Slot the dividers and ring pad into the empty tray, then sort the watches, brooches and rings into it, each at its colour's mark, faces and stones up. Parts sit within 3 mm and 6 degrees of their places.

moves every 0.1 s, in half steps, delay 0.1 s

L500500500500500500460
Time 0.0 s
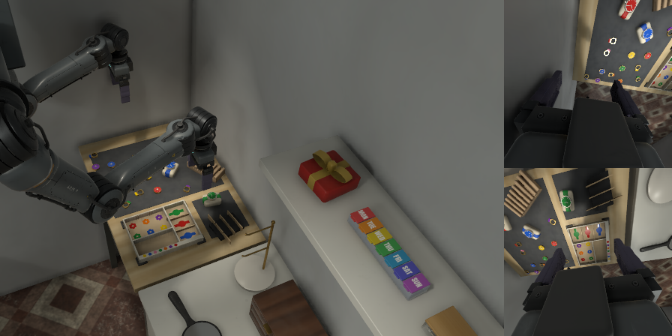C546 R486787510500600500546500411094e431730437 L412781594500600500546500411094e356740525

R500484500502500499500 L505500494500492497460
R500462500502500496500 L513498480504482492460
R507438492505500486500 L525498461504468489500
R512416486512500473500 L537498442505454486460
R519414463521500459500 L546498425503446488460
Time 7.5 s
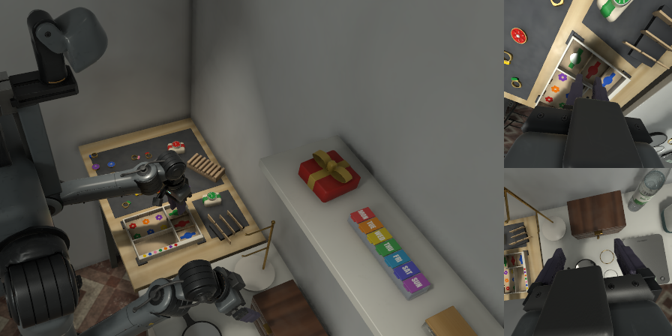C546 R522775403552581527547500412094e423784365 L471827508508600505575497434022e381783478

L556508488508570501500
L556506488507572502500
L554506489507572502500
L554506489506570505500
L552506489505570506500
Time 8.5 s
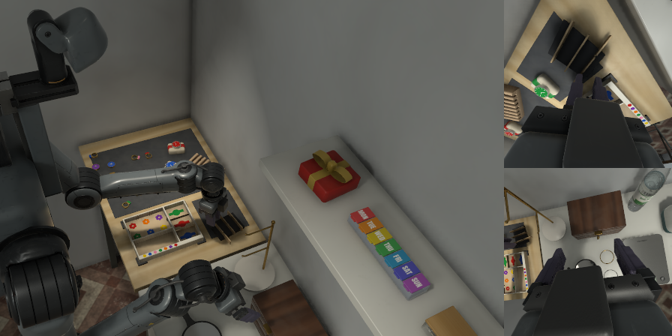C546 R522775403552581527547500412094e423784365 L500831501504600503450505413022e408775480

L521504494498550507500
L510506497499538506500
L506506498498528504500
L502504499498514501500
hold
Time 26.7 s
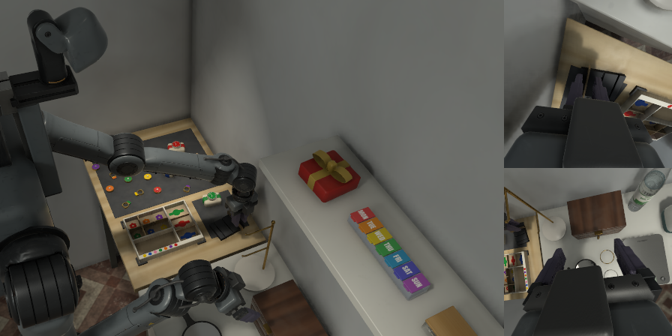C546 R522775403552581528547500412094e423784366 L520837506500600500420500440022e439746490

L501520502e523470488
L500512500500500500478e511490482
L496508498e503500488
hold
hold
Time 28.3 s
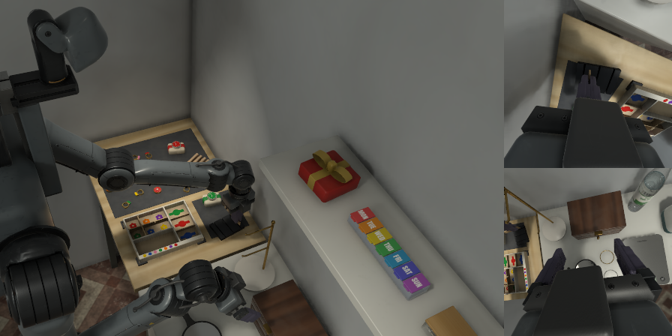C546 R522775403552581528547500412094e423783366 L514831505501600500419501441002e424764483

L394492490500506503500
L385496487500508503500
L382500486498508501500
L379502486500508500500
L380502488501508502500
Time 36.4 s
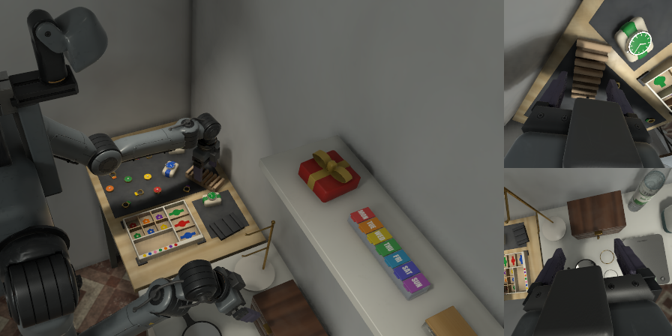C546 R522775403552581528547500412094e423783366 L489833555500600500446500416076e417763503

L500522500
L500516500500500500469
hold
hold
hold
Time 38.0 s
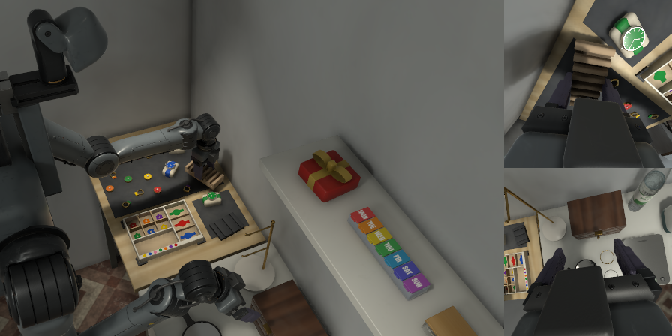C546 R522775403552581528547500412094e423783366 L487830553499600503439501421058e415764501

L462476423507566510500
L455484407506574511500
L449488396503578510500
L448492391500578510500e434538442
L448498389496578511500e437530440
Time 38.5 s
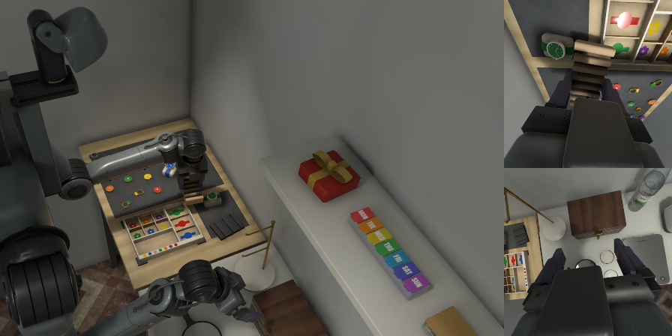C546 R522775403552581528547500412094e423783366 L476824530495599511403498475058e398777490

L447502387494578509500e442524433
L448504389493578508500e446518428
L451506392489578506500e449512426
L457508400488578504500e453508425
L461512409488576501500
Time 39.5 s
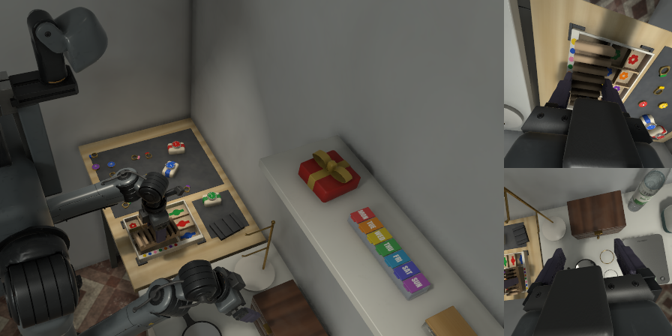C546 R522775403552581528547500412094e423784366 L455829484500600500452500588058e373783456

L499504498500504500500
hold
hold
L501502502506500498500
L502506503518500497500
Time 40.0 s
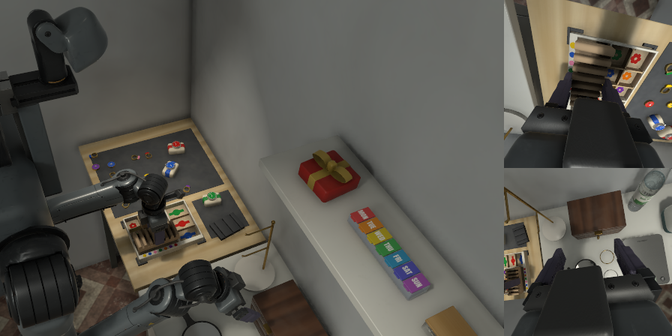C546 R522775403552581528547500412094e423784366 L455829484500600501454499589058e373783457

L499510506519500498500
L498512504
L500508497
L498504491
L497502492
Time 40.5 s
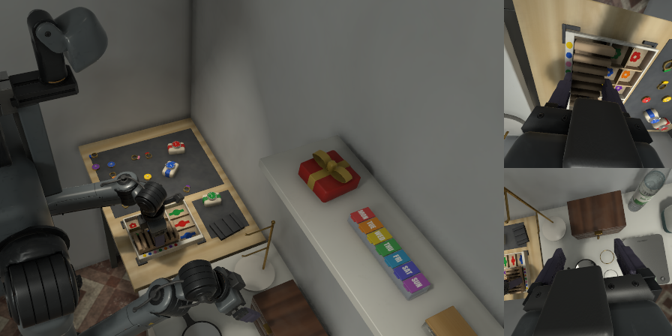C546 R522775403552581527547500412094e423784366 L455832483501599510454491589058e368784467

L498502494
L499502496499500498500
L499506498495500496500
L498508501492500496500
L498510501492500499500
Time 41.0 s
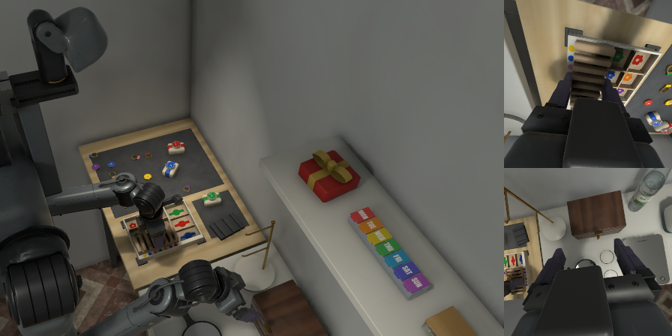C546 R522775403552581528547500412094e423784366 L454833483503600508454494589058e367784466

L501510502491500502500
L501510502492500503500
L501508502494500505500
L500510503
L501510502498500501500
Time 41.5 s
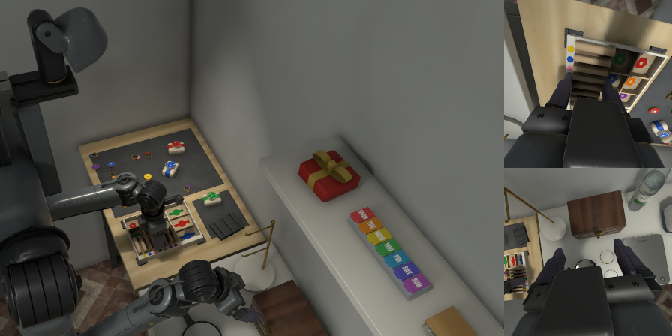C546 R522775403552581528547500412094e423784366 L455835483500600500454500589058e370783461

L501510502
L501510502
hold
L500502500
hold
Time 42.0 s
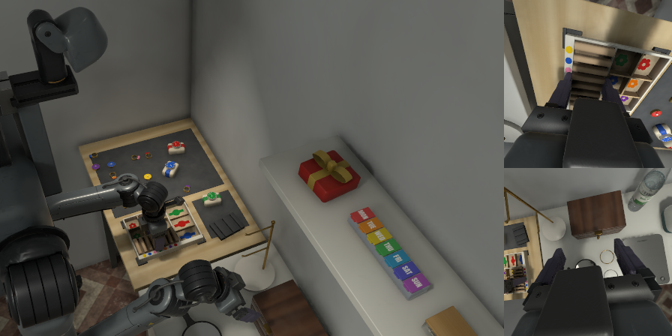C546 R522775403552581528547500412094e423784366 L455838483500600500454500589058e371784462

hold
L500502500500500500510
hold
hold
hold
hold
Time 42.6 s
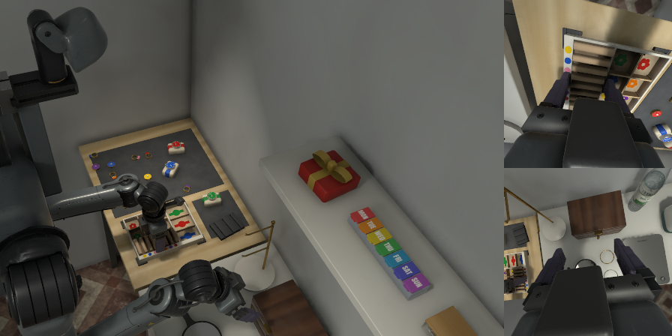C546 R522775403552581528547500412094e423784366 L455838483500600500454500589068e371784462

hold
L500496500
L500484500
L501476502500496500500
L504476505500486500500
L509482508500472500480
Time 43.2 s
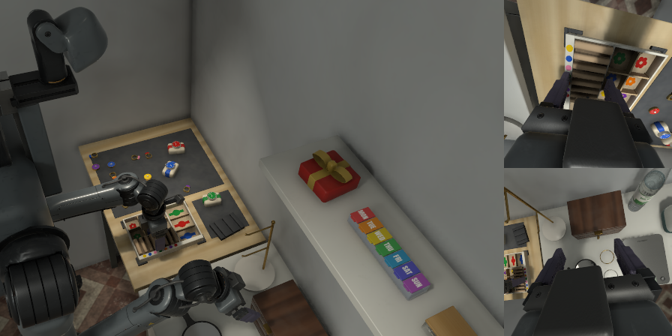C546 R522775403552581528547500412094e423784366 L455835484500600500453500588068e372783460

L514486515500456500500
L517492520500444500500
L521494524500434500500
L524496529500428500500
L527496532500426500500
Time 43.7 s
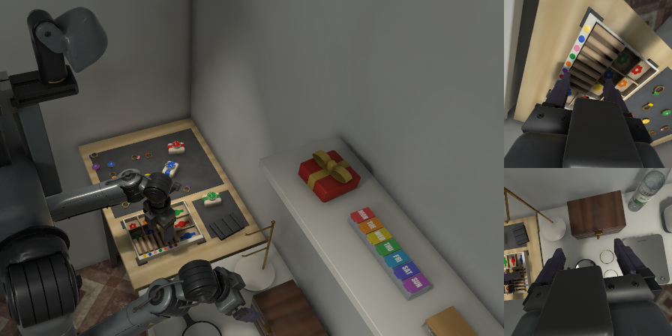C546 R522775403552581528547500412094e423784366 L459832488500600500420500560056e375783461

L528496534500426500500
L529496536502426499500
L529498536503426500500
L531498534500426500500
L532496536500426500500
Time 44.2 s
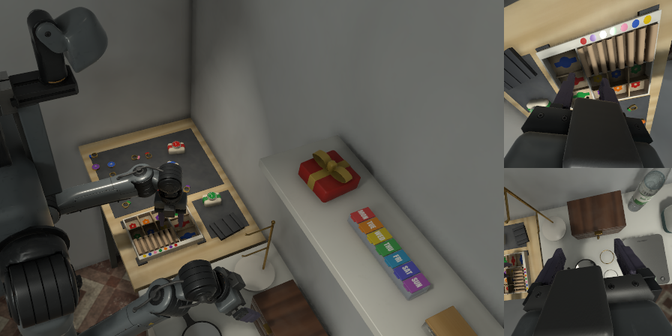C546 R522775403552581528547500412094e423784366 L466831497500600500400500493048e381783469

L531496537500426500500
L531498537500426500500
L532498536500426500500
L532496536500426500500
L532496536502426499500
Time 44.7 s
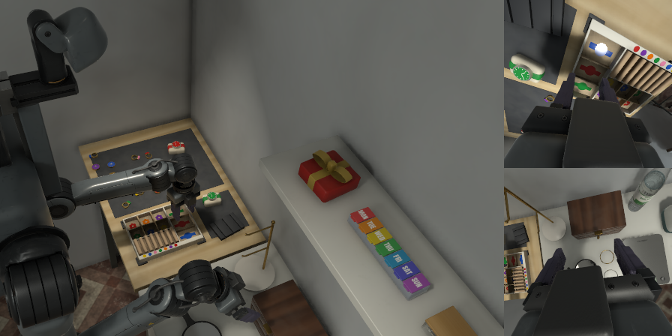C546 R522775403552581528547500412094e423784366 L475830507500600500430500429048e391781476

L531498537502426499500
L529498536500426500500
L529496536500426500500
L530496533500428500500
L530496533500428500500
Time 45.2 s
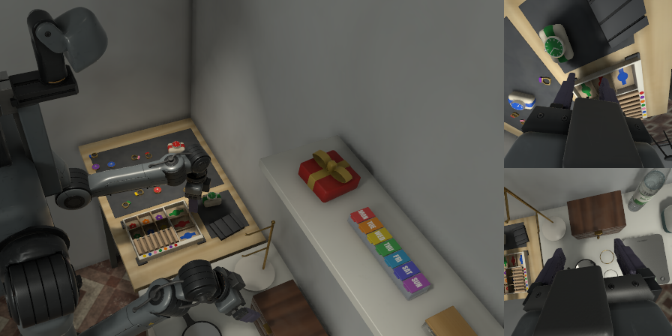C546 R522775403552581528547500412094e423784365 L484829517500600500494500400048e401777483

L527496532500426500500
L526496531500426500500
L524498529500426500500
L524498525500426500500e547470509
L521496522500428500500
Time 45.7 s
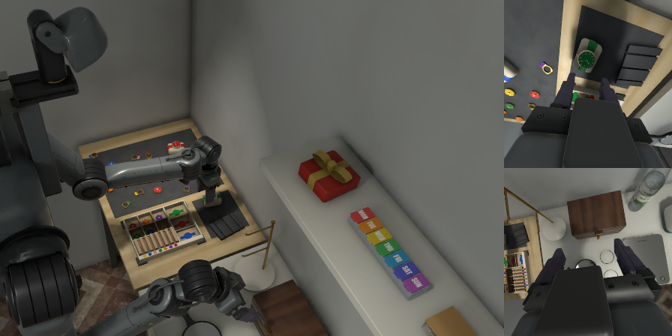C546 R522775403552581528547500412094e423784365 L492828527500600499566500425048e415770487

L518496521503432500500
L513498518501438502500
L508500511500450500500
L506500505500462500500
L502500503500474500500
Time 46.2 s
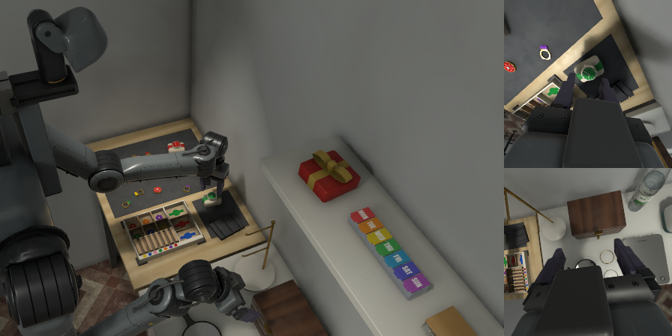C546 R522775403552581528547500412094e423783365 L496828531500600500595500469048e422764488

hold
hold
hold
L500500500500500500500
hold
L500510500
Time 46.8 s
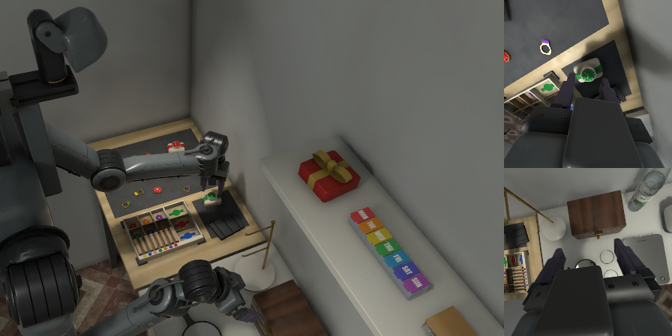C546 R522775403552581528547500412094e423783366 L496828531500600500598500481048e424763488

L501524502
L501532502
L500530500
L500524500
L500516500502500499478
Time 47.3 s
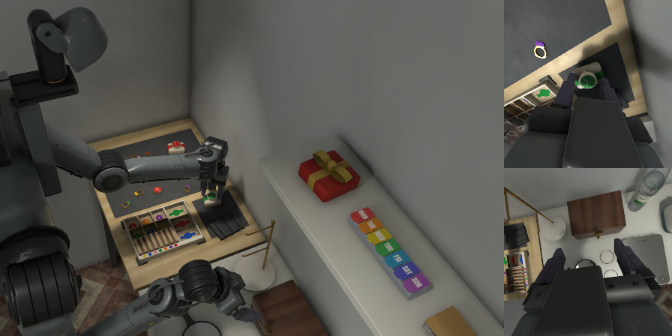C546 R522775403552581528547500412094e423783366 L496834532500600500598500481048e425762487

L500508500
L500502500500500500500
L500500500
hold
hold
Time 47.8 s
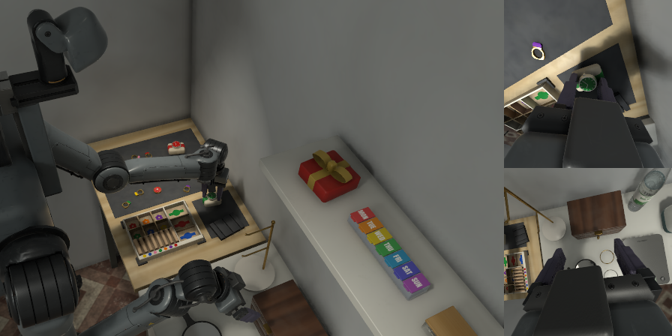C546 R522775403552581528547500412094e423783366 L496836532500600500598500481035e426762486

hold
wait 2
L500492500500500500490
L500480500
L500468500502506499500
L497458500502514499500
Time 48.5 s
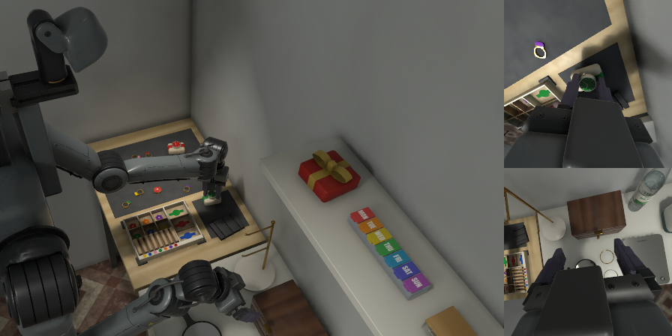C546 R522775403552581528547500412094e423783366 L496833532500600500598500480033e425762486

L492462496502532496500
L486472495504550495500
L480480490506564495500
L479484488508572494500
L475488486509576496500
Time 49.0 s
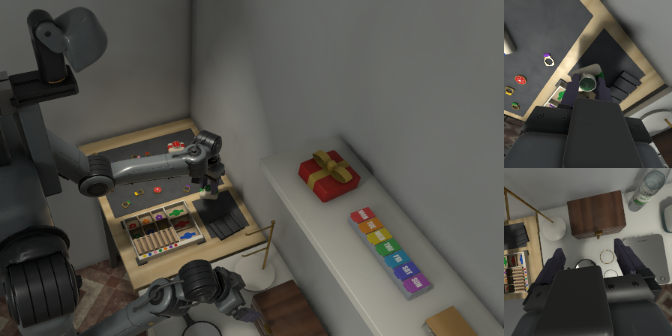C546 R522775403552581528547500412094e423783366 L493825530505600503580498440033e415769488

L472492486509576498500
L470494487507576500500
L470496487507576500500
L471498484508576501500
L468498484510578503500
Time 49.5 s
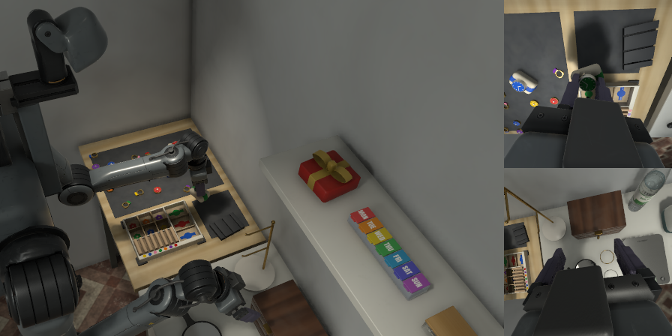C546 R522775403552581528547500412094e423783366 L485823526510599505520503402033e401777485

L469498486508576504500
L469500486506576505500
L471502484506576508500
L471502484506576508500
L471502484503578508500
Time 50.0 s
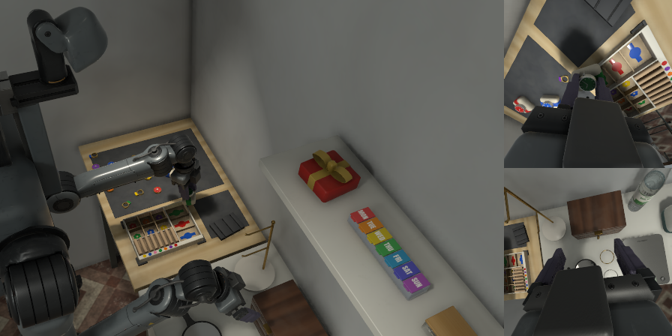C546 R522775403552581528547500412094e423783366 L476823522509599505448509415033e391781480

L472504486502576509500
L475506486502576509500
L476506488502576509500
L480508490499568508500
L485510494498560507500
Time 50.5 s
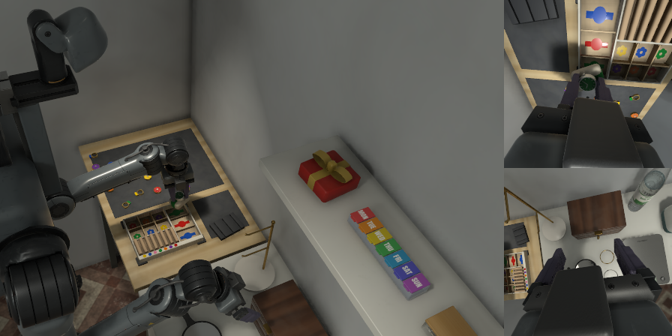C546 R522775403552581528547500412094e423783366 L468824518503600501403503477033e389782474

L491512494499548506500
L495514496498534504500
L496510498500518503500
L500502500500506500500
hold
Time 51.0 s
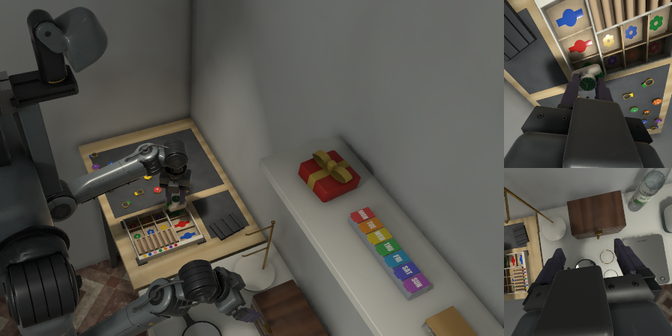C546 R522775403552581528547500412094e423783366 L467827517500600500400500504033e389782474

hold
L500500500
hold
L500504500
L500514500
L499524498
L500530500500502500500
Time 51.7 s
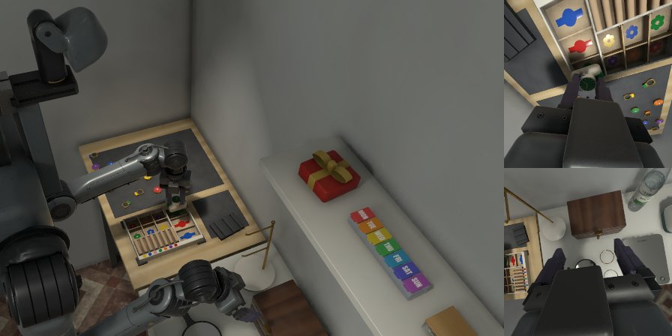C546 R522775403552581528547500412094e423783366 L467828517500600500400500504033e389782474

L500528500
L502522499
L500516500
L500508500
L500502500500500500510
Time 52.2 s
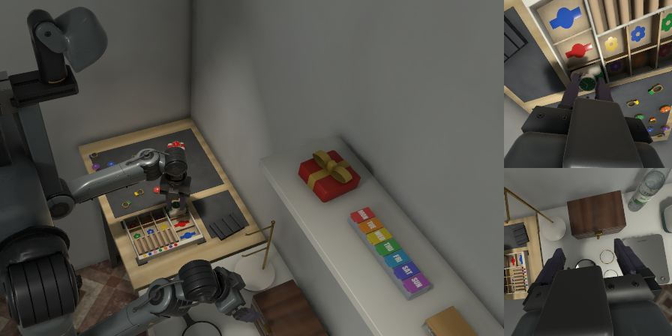C546 R522775403552581528547500412094e423783366 L467835517500600500400500505033e388782475

L500502500
hold
hold
hold
hold
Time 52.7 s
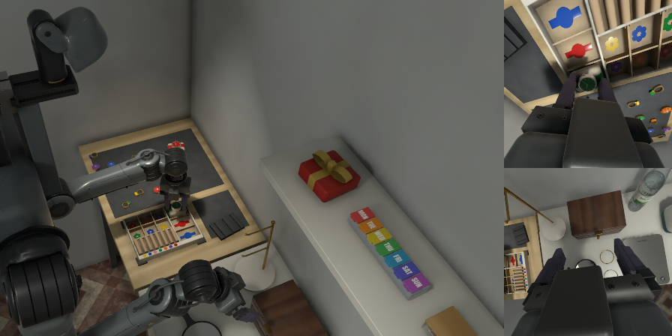C546 R522775403552581528547500412094e423783366 L467836517500600500400500505043e388782476

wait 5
L500498497
hold
L500500500
hold
hold
L500492500
